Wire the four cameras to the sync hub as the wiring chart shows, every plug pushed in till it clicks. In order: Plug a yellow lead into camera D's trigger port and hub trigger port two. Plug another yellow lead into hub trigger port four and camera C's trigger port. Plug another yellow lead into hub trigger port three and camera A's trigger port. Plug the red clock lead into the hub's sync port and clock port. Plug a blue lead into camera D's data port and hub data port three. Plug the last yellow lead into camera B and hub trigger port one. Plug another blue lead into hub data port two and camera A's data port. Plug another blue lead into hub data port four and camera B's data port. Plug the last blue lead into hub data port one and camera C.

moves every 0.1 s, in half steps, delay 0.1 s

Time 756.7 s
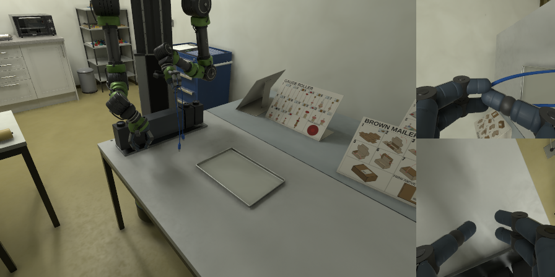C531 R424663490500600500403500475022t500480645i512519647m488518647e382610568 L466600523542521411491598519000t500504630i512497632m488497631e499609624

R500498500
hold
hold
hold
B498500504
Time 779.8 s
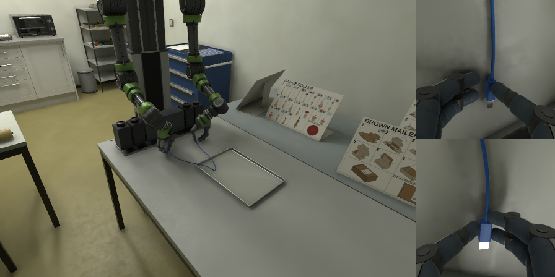C531 R448686520500600500441500419008t500486645i512511646m488511646e391610576 L489689556472596492408470474014t500516645i512485646m488485647e482611637

L487506499
L485506498
L487506499
L488506500
L490506501501498498500t500499500
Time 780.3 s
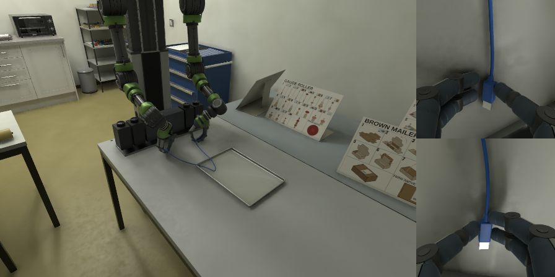C531 R448686520500600500441500419008t500486645i512511646m488511646e391610576 L486690556472596492408470474017t500519645i512485647m488484647e481611637

L488506500502500492500t500498500
L488506500506500483500
L488506500508500472500t500498500
L490504501510500469500i500498501
L492504502509500470500i500503501m500503501
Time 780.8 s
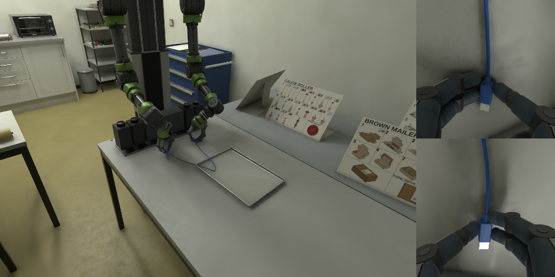C531 R448686520500600500441500419008t500486645i512511646m488511646e391610576 L485691555480598494406479473014t500517646i512486646m488485646e480611638

L496504502507500476500t500501500
L498504503505500484500i500504501m500504501
Li500505500m500499500
Li500505500m500499500
Lt500499500i500505500
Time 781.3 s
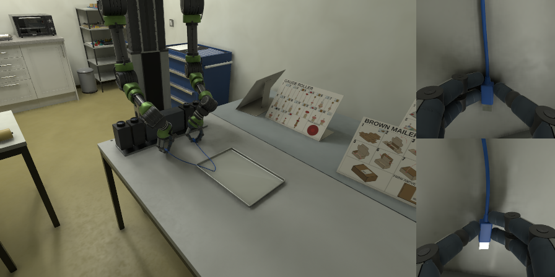C531 R448686520500600500441500419008t500486645i512511646m488511646e391610576 L484691555496600499404496472012t500518646i512490647m488488647e479611640

Li500505500
Lt500494498i500503499m500503499
Lt500487495i500507497m500508497
Lt500482492i500511494m500513495
R500492500 L498496503500498500500t500483492i500512494m500513495
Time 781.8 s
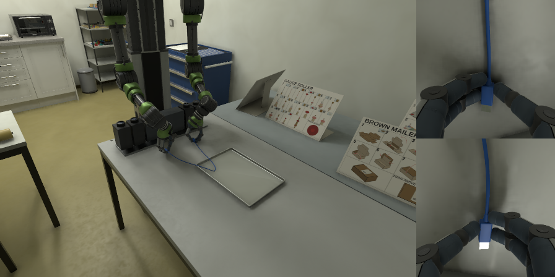C531 R448686520500600500441500419008t500486645i512511646m488511646e391610576 L484691555496600499404496472009t500517645i512493646m488489646e479611640

R500478500500502500500 L499480502500496500500t500484493
R497460501500500500500 L499460502501498498500
R492444505496490500500 L497442505499512495500
R486442503487474499500 L496438507493532489500
R485456498474452500500 L502450508487558478500
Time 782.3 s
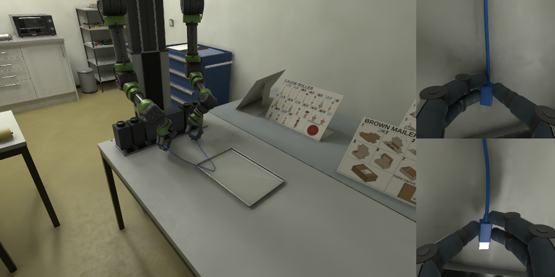C531 R447681520500600499442499419008t500486645i512511646m488511646e390611577 L484686555497600499404497473007t500515644i512493646m488489646e478611642

R481474493466434502500 L509468508484576472500
R478488489462424505500 L512480507485588467500
R476492490463418508500 L513486506485592467500
R476492490463416510500 L513486506488594469500
R477490488467414512500 L515486507491594469500
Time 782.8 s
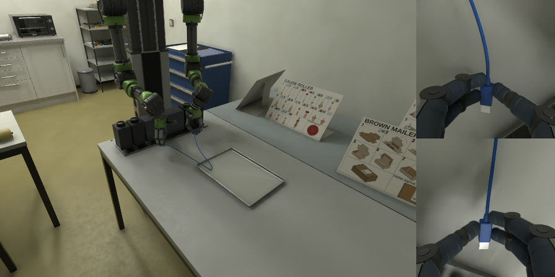C531 R443674518504597476485477404008t500486645i512511646m488511646e386611583 L486678556513598485405517527007t500515644i512493646m488489646e477612644

R475488487469414516500 L515484507495596469500
R475484487471412520500 L516484508498596468500
R473478486474414524500 L517478503498594468500
R474468484477416526500 L517472499498594466500
R474460484481418528500t500512495i500490497m500489496 L518464497499592464500
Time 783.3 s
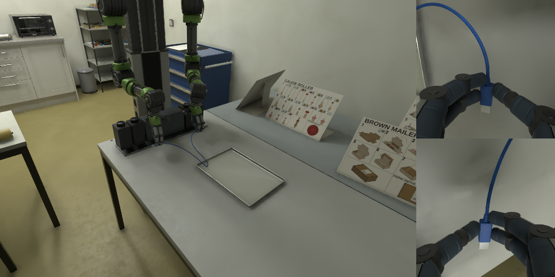C531 R438671514515590460549458424008t500486645i512511646m488511646e382612588 L490675557518593468453537580007t500515644i512493646m488489646e476612647

R475448483482420529500t500514494i500489496m500488495 L519454500502592459500
R475432480484422530500t500516493i500488495m500487495 L522438502504592458500
R471414478486424531500 L524418498505592456500
R468394476487426532500 L527392493508588456500
R466378475490428531500 L527372491510584452500
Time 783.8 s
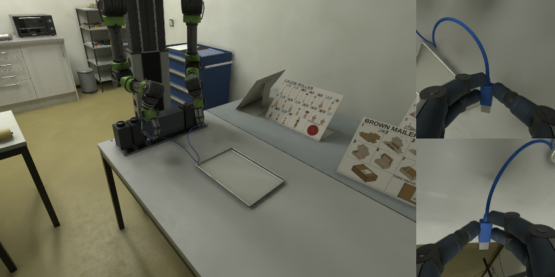C531 R432659509521589459591467474008t500486645i512511646m488511646e380611592 L495663556517588455528539588007t500515644i512493646m488489646e476611652

R465364474492432533500 L527354491510576452500
R463356473493438531500 L526346495510566452500
R465354474492444528500 L525342497508552456500
R467360477492452525500 L524348496507542462500
R471372482491458523500 L519360495504532467500
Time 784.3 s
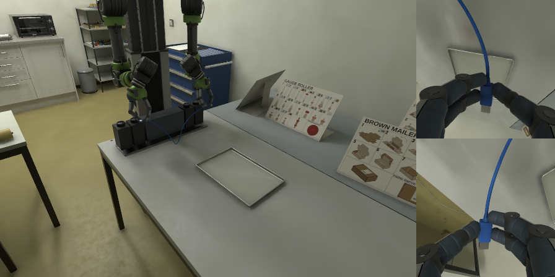C531 R425629503520591465596488524008t500486645i512511646m488511647e382612589 L501632554521585452580514558007t500515644i512493646m488489646e477611652

R473388486492466521500 L515378498503526472500
R477406488492474516500 L513398498501518475500
R484428492494480513500 L510422499500512481500
R489458498t500512495i500491496m500489496 L505454499
Rt500511496i500492497m500490497 L502480501
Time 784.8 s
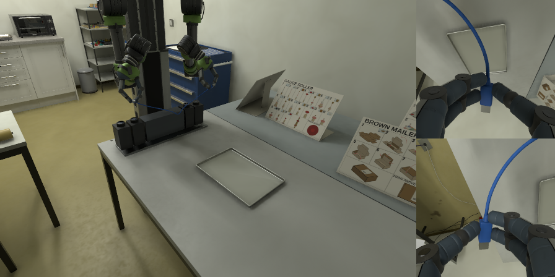C531 R419606500516592464587504548008t500486645i512511646m488511647e387611581 L505606554529581449591494542007t500515644i512493646m488489646e476612645

Rm500490496
hold
hold
hold
B497498500
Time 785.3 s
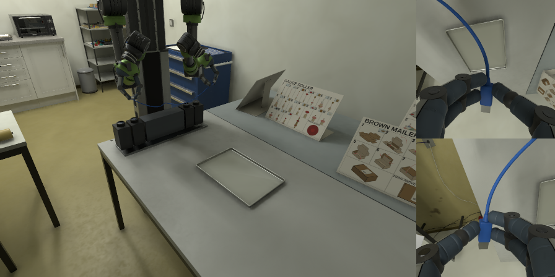C531 R419604500515592464586505550008t500486645i512511646m488511647e388611581 L505603554530580449591493541007t500515644i512493646m488489646e476611644

B489493501
B478487502
B468481503
R487496506498500499500 B459475504
R491498504 B452470505
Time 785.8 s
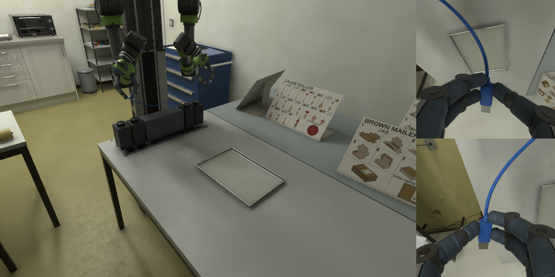C531 R412604504515592464586506550008t500486645i512511646m488511647e380611585 L499604558530581449591493542007t500515644i512493646m488489646e468612649

B447468506
B445467506
B445467505
B447468505
B452471505
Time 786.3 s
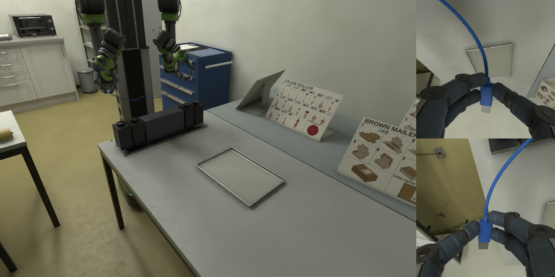C531 R384604519516592464585506552008t500486645i512511646m488511647e352611599 L470603575531580449590493544007t500515644i512493646m488489646e439611664

B459475504
L502500501500502500500 B467480503
L506502499 B477486502
B489493502
hold
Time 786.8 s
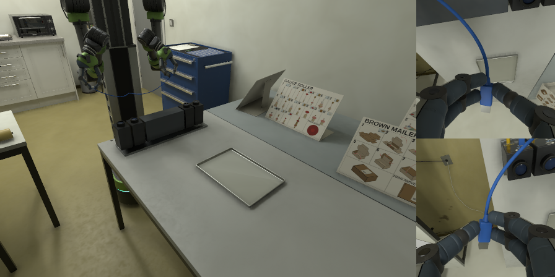C531 R364603529517592464584505553008t500486645i512511646m488511647e331611609 L448603587532580449589492544007t500515644i512493646m488489646e417612676

hold
hold
hold
hold
hold
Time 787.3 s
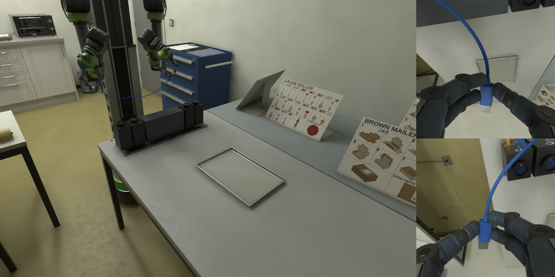C531 R365604529516592464584506553008t500486645i512511646m488511647e331611609 L450604586531581450589493544007t500515644i512493646m488489646e417612676

hold
hold
L502500501
L499498502
R489498505504496505500 L490484501497500498500
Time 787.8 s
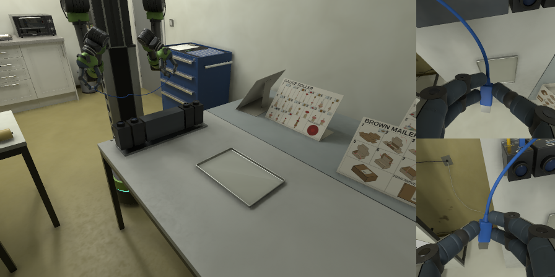C531 R365604529517592464584506553008t500486645i512511646m488511647e331611609 L449603586532580450589493544007t500515644i512493646m488489646e416612676

R476498508509490511500 L482468495492500494500
R455506513518482519500 L463456487485500490500
R436518520527476528500 L445456482479502488500
R427538540532478531500 L436490498484504492500
R427554559532484531500t500512495i500491496m500490496 L438536524491508499500
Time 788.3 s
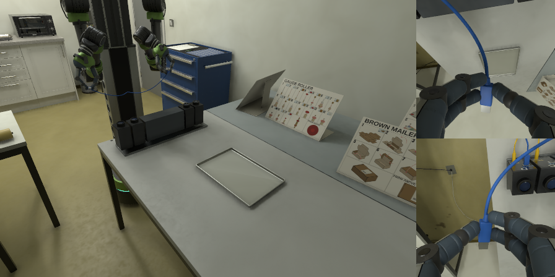C531 R358605531510596474578508562008t500486645i512511646m488511647e330611609 L444597584535575444589492545007t500515644i512493646m488489646e416611674

R447564573525494524500t500514494i500489496m500488495 L454582551505510511500
R470566574516500516500t500511495i500491496m500490496 L472608568517510521500
R496564567510502507500 L489620574526508529500
R514562558507502500500 L499626574533504534500
R527560549506502494500 L504628570536498536500
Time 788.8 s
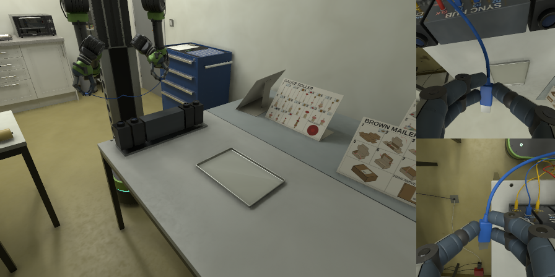C531 R347619545495600492573509568008t500486645i512511646m488511647e322611621 L434613594526580445592497539007t500515644i512493646m488489646e419610692

R535560545506502492500 L505628568539494538500
R542560545507500490500t500512495 L507630565539490538500
R547560546509500489500 L511630560539484538500
R551560546511500488500t500513495i500490496m500489496 L512626551536480536500
R552558544511500488500t500515494i500489496m500488495 L512620537535476533500
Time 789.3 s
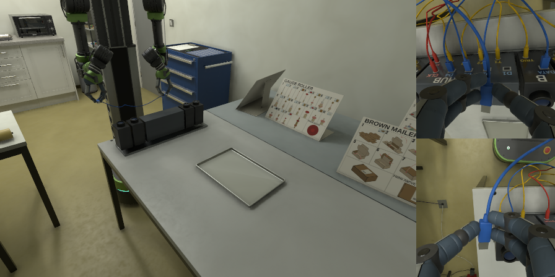C531 R356632556500600497574502567008t500486645i512511646m488511647e315610627 L435643609502596471589512545007t500515644i512493646m488489646e416609701

R549552538511498488500t500516493i500488495m500486494 L515604517528478523500
R544546534509498489500 L518588498520484513500
R535536526508500491500 L520568484
R524526521506500494500 L517550478500500500500
R514514514t500515494m500487495 L514530483
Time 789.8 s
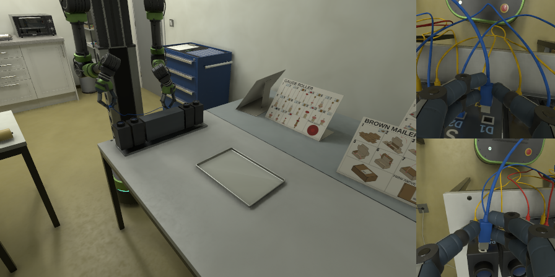C531 R366644564508600504573492568008t500486645i512511646m488511647e312610628 L438666612488599489579516559007t500515644i512493646m488489646e413610692

Rt500511496i500491497m500490496
R501500503501500498500 L501502498
R499500502
hold
hold
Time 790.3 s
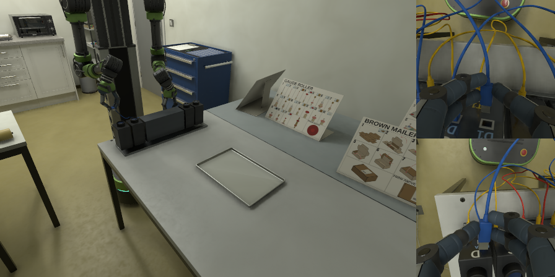C531 R368646565509599506573489567008t500486645i512511647m488511647e312610627 L440670610489599488580516558007t500515644i512493646m488489646e414611691

hold
L504498498501500498500
L509498494
L513498492503500499500
L513498492
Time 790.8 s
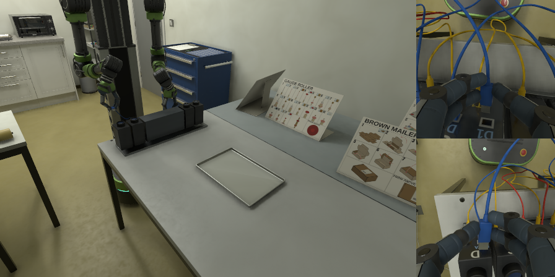C531 R368646566509599506573489567008t500486645i512511647m488511647e312610627 L441670610489599488580516558007t500515644i512493646m488489646e414611690

L511498491
L510498492
R499498502 L508498491
L508498491
L506498492
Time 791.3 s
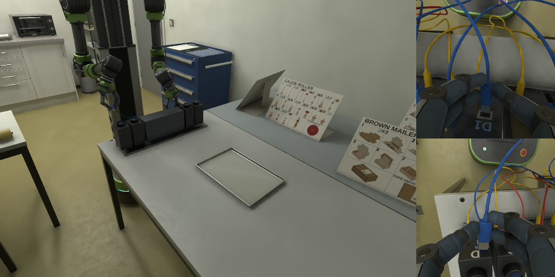C531 R368646565509599506573489567008t500486645i512511647m488511647e312610627 L444669607489599489580515559007t500515644i512493646m488489646e414611687

L504498493
L504500493
L504498493
hold
hold
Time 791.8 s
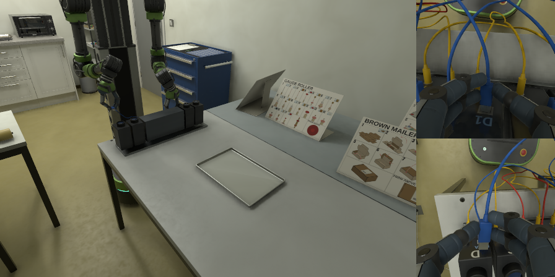C531 R368646566510599506573489567008t500486645i512511647m488511647e312610627 L445669606489599490580515559007t500515644i512493646m488489646e415611685

hold
L506500494
L508500491
L511498488
L511498488
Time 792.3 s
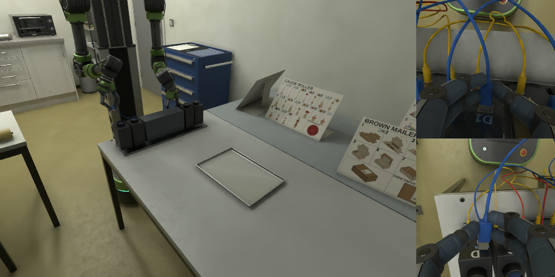C531 R368646566510599506573489567008t500486645i512511647m488511647e312610627 L445669605489599490580515559007t500515644i512493646m488489646e415611684

L512498486
L513500484
hold
hold
hold
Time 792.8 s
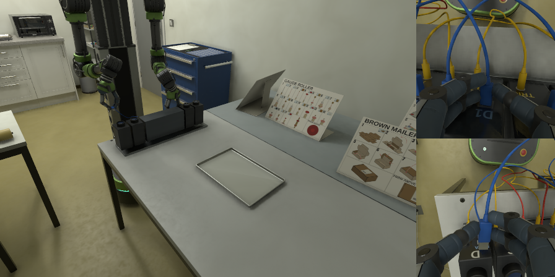C531 R368645566510599506573489568008t500486645i512511647m488511647e312610627 L446669604488599490580515559007t500515644i512493646m488489646e415611682

hold
hold
R505506503500498500500 L503498495
R516516508500496500500 L500498500500500500500t500487495i500509496m500510496
R540534515500492500500 Lt500495498i500500498m500502498
